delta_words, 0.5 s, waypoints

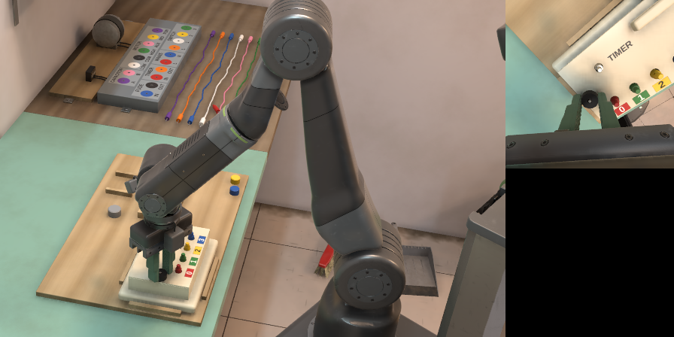R -86 1024 1161, 0 100 0, 69 0 73, 24. Base. Camera 1107, 5 56 83, 100 -8 0

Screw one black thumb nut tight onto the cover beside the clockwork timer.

R right 0 cw 24 close 23 B500500500
